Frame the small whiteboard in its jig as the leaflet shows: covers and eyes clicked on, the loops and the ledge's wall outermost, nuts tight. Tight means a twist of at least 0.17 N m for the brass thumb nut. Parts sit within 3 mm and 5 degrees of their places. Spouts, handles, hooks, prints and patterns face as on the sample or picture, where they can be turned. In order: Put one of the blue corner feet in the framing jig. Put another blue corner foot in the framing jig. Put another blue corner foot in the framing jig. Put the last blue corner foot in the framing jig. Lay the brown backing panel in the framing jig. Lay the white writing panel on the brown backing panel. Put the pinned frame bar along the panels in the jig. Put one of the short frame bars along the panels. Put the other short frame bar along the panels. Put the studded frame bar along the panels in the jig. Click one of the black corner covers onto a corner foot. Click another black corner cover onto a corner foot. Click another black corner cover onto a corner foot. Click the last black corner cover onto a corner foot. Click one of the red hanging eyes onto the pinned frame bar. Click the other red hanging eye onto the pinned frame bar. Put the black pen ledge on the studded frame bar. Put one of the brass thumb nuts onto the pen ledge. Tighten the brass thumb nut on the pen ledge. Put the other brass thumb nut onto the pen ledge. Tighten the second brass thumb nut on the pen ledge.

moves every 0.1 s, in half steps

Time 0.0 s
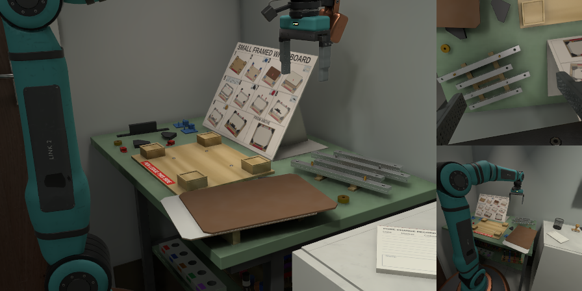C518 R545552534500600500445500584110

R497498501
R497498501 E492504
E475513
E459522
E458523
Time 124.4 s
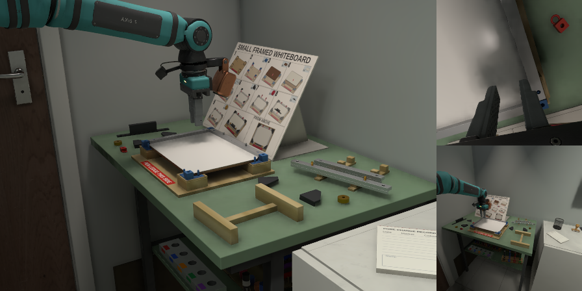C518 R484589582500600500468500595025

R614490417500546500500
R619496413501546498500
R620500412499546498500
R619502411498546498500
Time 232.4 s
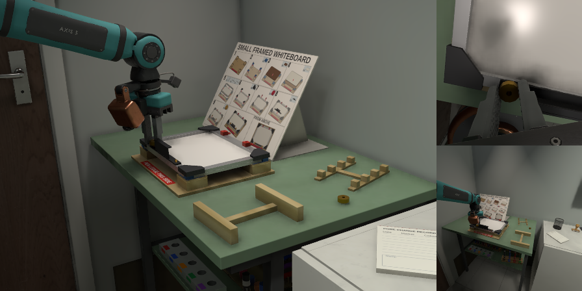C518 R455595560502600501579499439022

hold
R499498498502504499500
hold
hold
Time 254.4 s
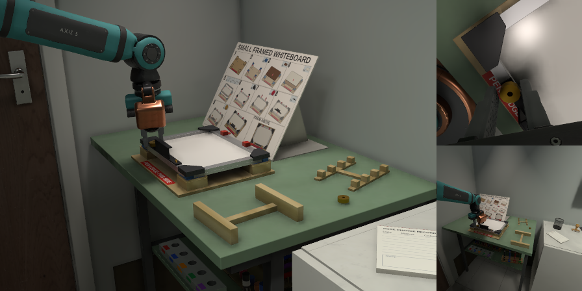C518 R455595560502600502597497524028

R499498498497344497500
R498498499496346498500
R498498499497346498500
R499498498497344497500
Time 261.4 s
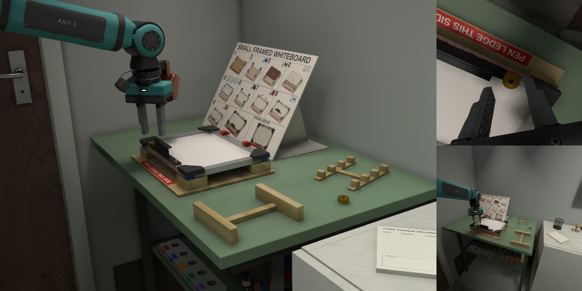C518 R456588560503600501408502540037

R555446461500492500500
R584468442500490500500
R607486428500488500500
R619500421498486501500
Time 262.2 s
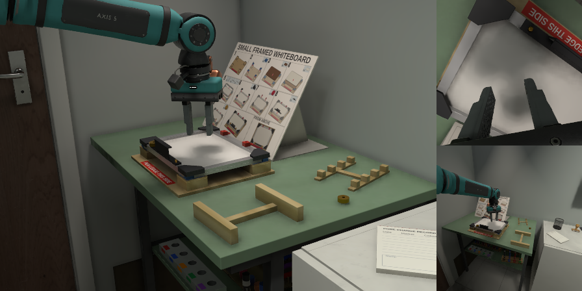C518 R488584539501600502404501526037

R627516414498484499500
R626516413498484499500
R625516414498484500500
R625516415498484500500
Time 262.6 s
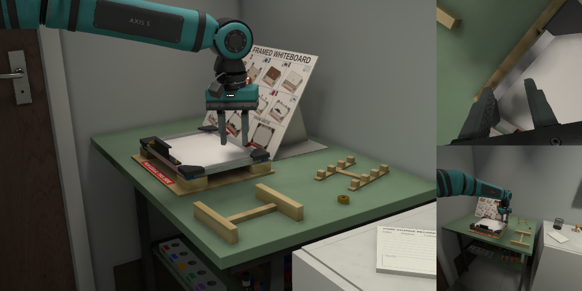C518 R507587526501600501402501518037

R624516415498486500500
R625518415498486498500
R624518414498486498500
R624516415500484500500
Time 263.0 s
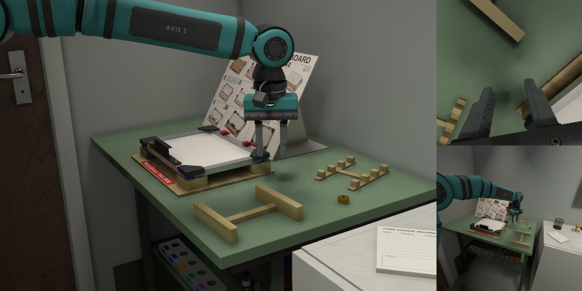C518 R527590513501600501401500510037

R623516415500484500500
R625516416500484500500
R624518417498484498500
R614526422498486500500
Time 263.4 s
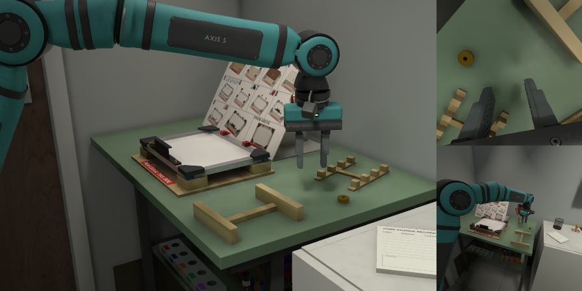C518 R546593500500600501400500502037

R600534431498488500500
R573540449498490500500
R546540468
R522528484500496498500
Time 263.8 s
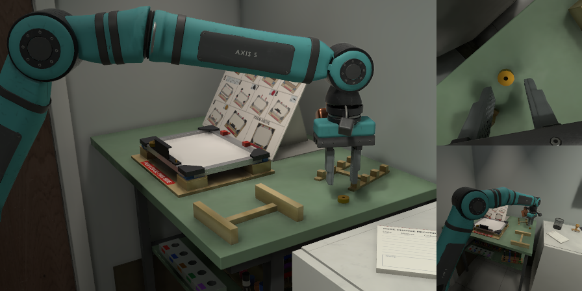C518 R558599492499600500400499497037

hold
R500506498500498498500
R498500500
hold
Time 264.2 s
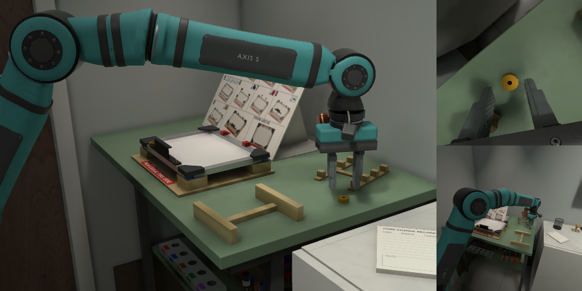C518 R559601492500600500400500496037

hold
hold
hold
R496496502
R496494504
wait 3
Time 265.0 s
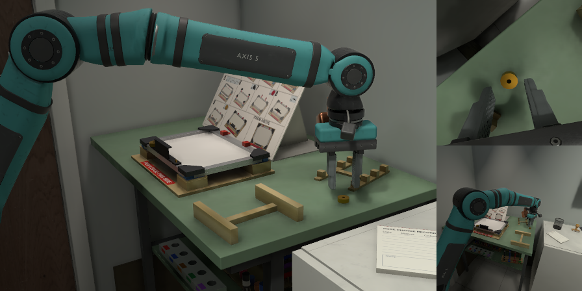C518 R558600492500600500400500496037

hold
R498506500
R498516500
R498528500
R498534500500498500500
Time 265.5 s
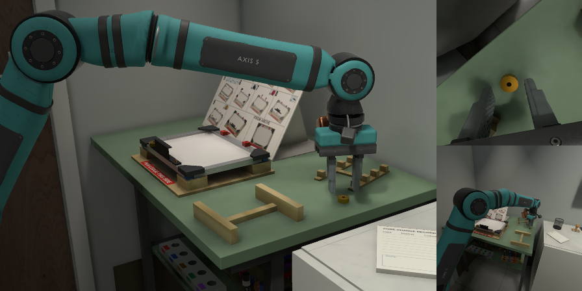C518 R559603492500600500400500496037

R498534500
R496528500
hold
R498506502
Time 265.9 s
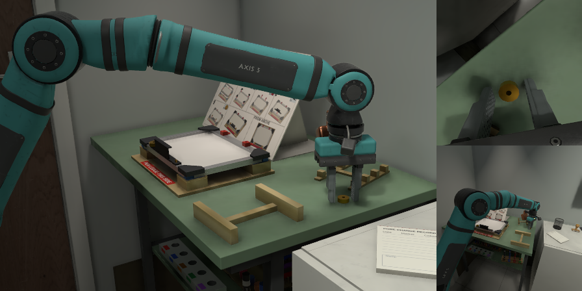C518 R558608492500600500400500495037

R498500502
hold
hold
hold
R498496500500500500463
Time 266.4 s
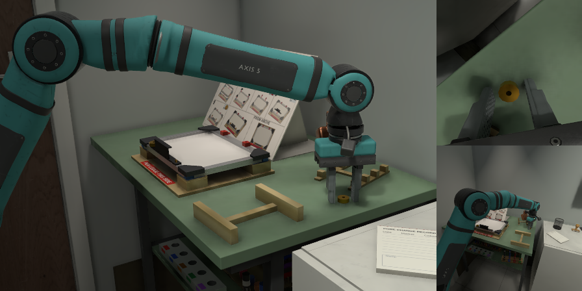C518 R558608492500600500400500495037

hold
hold
hold
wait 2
R496478500
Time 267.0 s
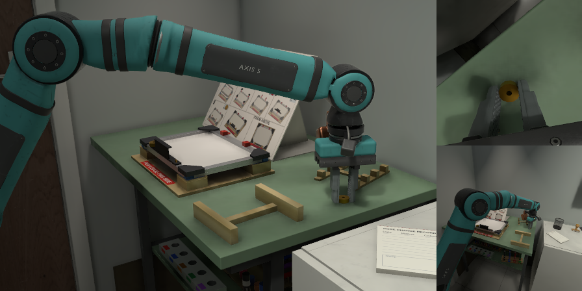C518 R558608492500600500400500495022

R494458502500498500500
R480440509500490500500
R459432518500480500500
R426436534500468500500
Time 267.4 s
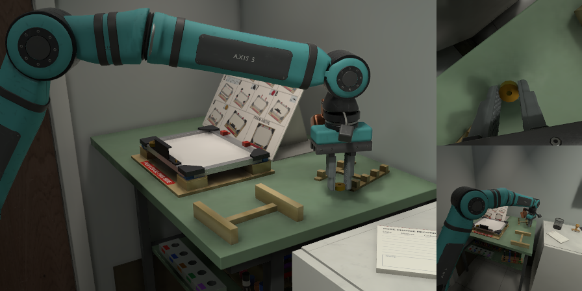C518 R556601493500600500400500491022

R396444545500460500500
R374454554500454500500
R363464558500452500500
R359472561500450500500
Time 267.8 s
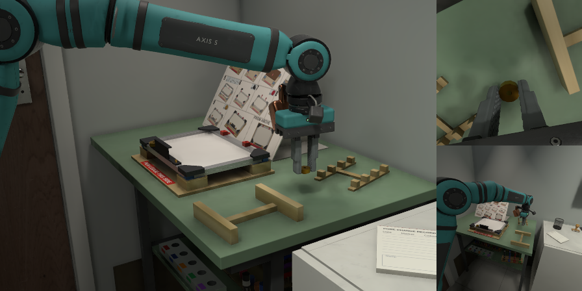C518 R540594500500600500405500469022

R358476561499450502500
R357476561499450502500
R357476562499452502500
R357476562502452501500
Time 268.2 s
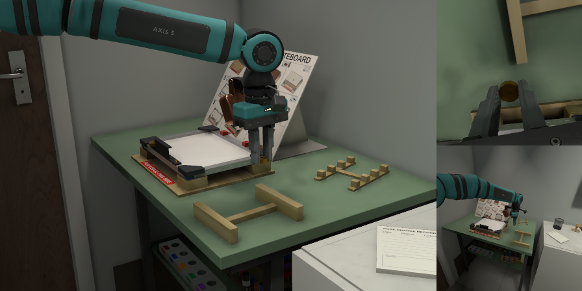C518 R516591511500600499418500443022

R355478561502452501500
R356478562502450501500
R356478561502450501500
R355478563500450500500
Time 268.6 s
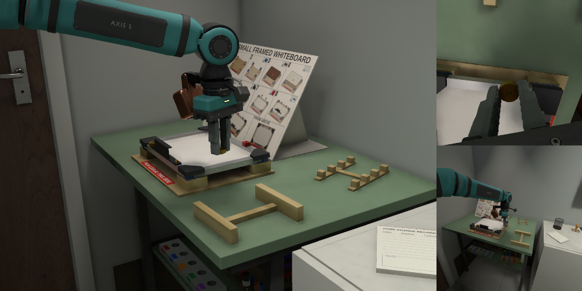C518 R497588519500600500433500425022

R358482560500452500500
R371492555500456500500
R392504547501462502500
R424520533501472502500
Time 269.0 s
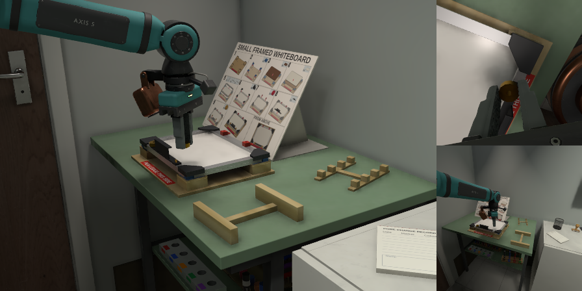C518 R475587528500600500455500411022

R454530520501480502500
R476526509
R488516503
hold
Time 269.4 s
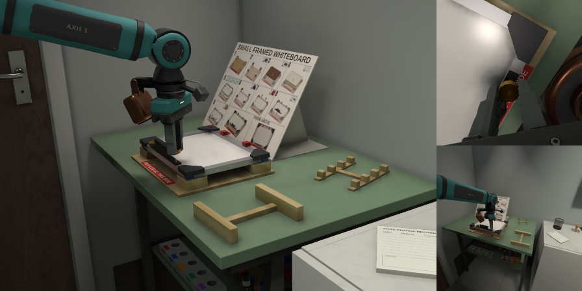C518 R471591530500600500461500408022

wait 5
R499498498
hold
hold
R499504498501500497509
R498508496502500495500
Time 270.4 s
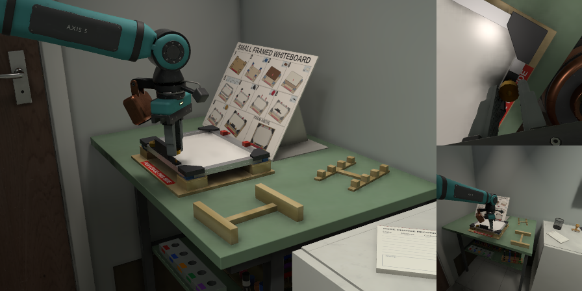C518 R471591530500600500461500408023

R498510496
R497510497502500495509
R497510499
R497510499
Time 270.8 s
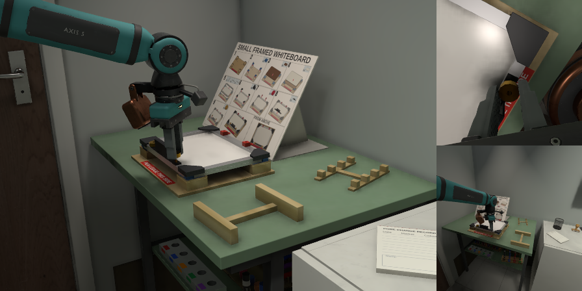C518 R471593530502600501461502408023

R497508499
R497508499
hold
hold
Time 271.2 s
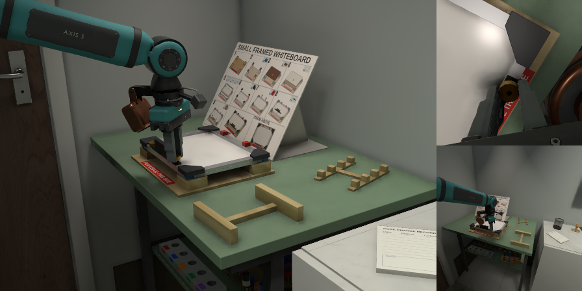C518 R471595530503600501461502408023

hold
R499500498501546502490
R499500498503590501500
R499498498503630503500
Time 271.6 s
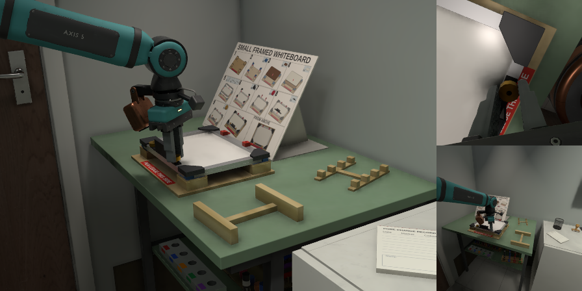C518 R471595530503600501453502412022

R499498498504646502500
R499498499504652502500
R498498499503654502500
R498498499504654502500
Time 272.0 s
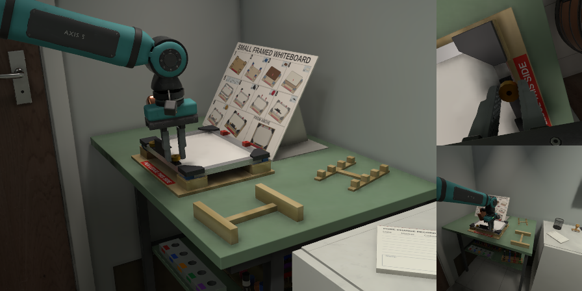C518 R471595530502600502403503477022

R498498500503654503500
R498498498504654502500
R498498498502656502500
R497498499503656503500
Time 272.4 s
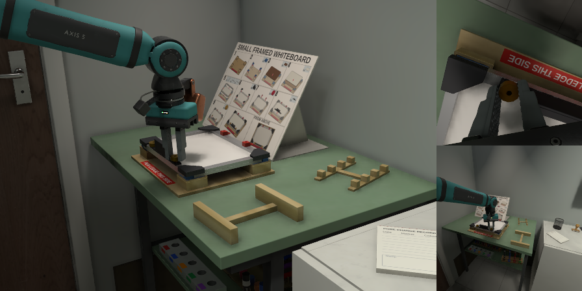C518 R471595530502600502416501554022

R497498499504656502500
R496498499503654503500
R496498499503654502500
R496498499503654503500
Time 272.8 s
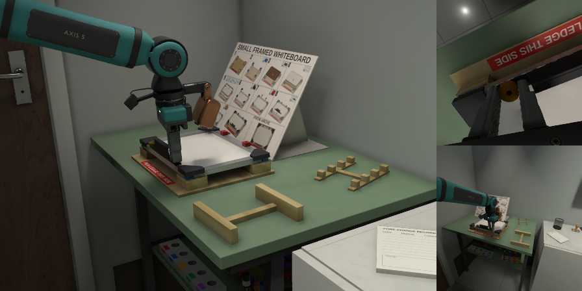C518 R471595530503600502482499598022

R496498499504656503500
R496498500502656504500
R498498498503656503500
R497498499503654503500
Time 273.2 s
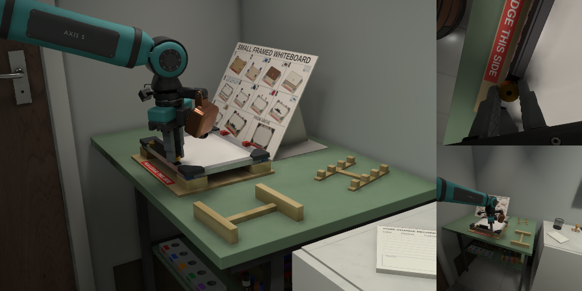C518 R471595530502600502559497581022

R497498500502654503500
R497498500503654503500
R497498501502654504500
R498498499503654503500
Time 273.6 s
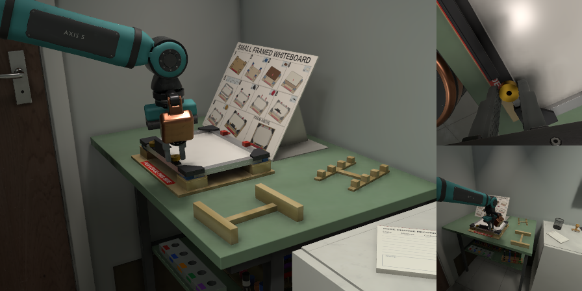C518 R471595530502600502599497512022

R498498500504654502500
R498498500502654502500
R498498501502646501500
R497498499501608502500
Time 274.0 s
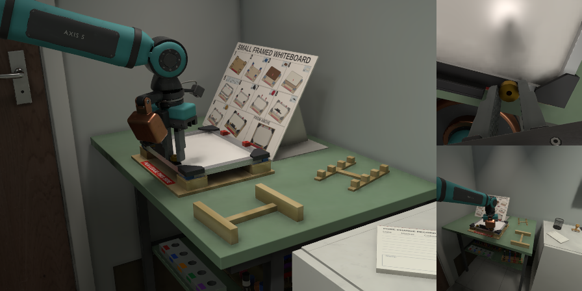C518 R471595530503600501577499437022

R499498498501564502500
hold
hold
hold
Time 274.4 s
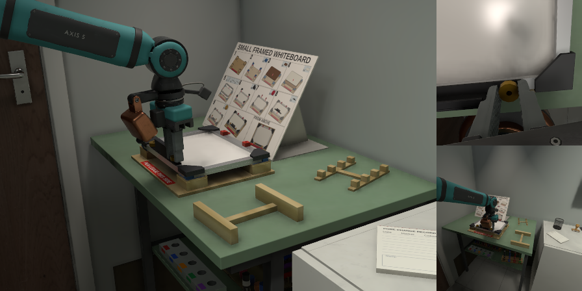C518 R471595529502600501557500418022

hold
R497498501500456500510
R497498501498410499505
R497498500498370499500
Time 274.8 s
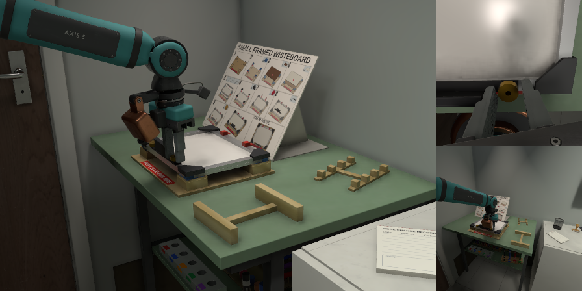C518 R471595530502600501569500428027

R499498499497352497500
R500498500498346497500
R500498500497344497500
R498498500497344497500
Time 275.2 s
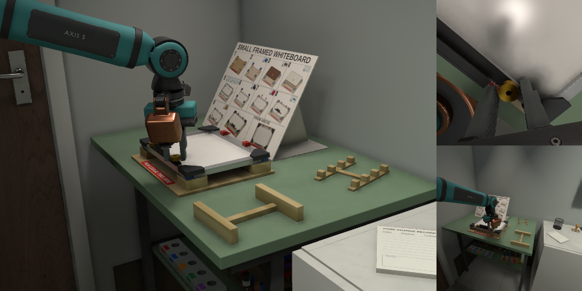C518 R471595530502600501600498498027

R498498500496344498500
R498496500496344497500
R498496499496344498500
R498498499497344498500
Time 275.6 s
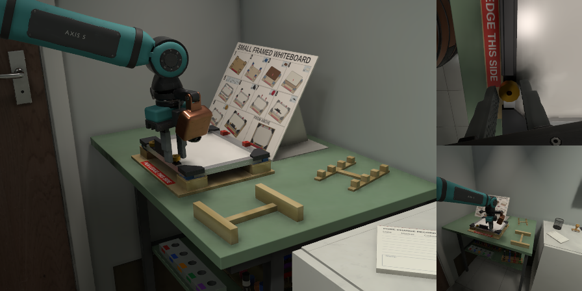C518 R471595530502600501576498565027

R497498500497344497500
R497498499498346497500
R497498499497346499500
R498498498498344498500
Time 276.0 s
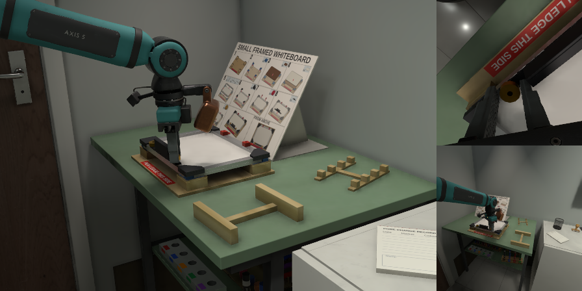C518 R471595530502600501494499600027

R498498500496344498500
R498498499497344497500
R498496499496344498500
R498498499497344497500
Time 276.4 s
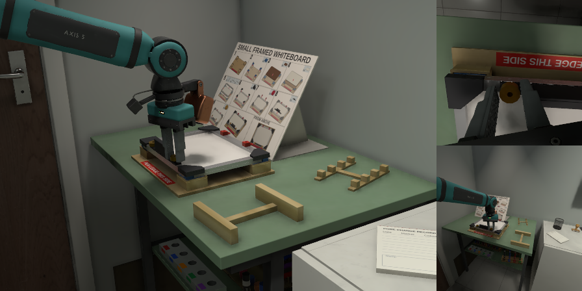C518 R471595530502600501423501564027

R500498500497344500500
R498498501497344499500
R498498501498344499500
R498498500496344498500
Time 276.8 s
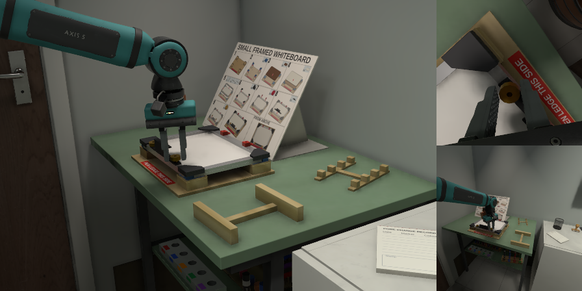C518 R471595530502600501401502486027

R498498498496344497500
R498498499496346499500
R498498499497346498500
R499496499496346499500
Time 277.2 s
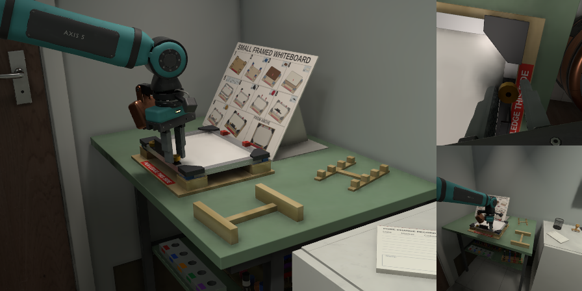C518 R471595530503600501442502418027

R499496498496352498500
R498496501497390499500
R498498500498434500500
hold
